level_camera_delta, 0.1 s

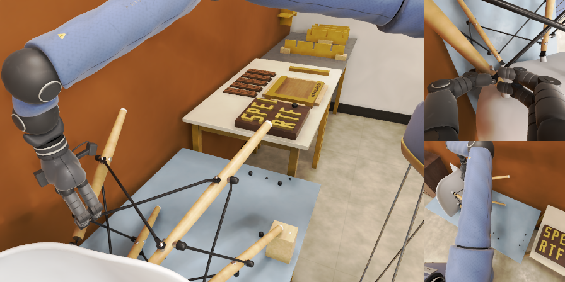R -293 534 562, 12 99 3, 71 -6 -70, 8, tips 0 -16 158, 15 14 160, -15 16 161. Base. Camera 889, 0 51 86, 100 0 0

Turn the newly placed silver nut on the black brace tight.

R500500502500500500499t500500500i500500500m500500500 B500500500
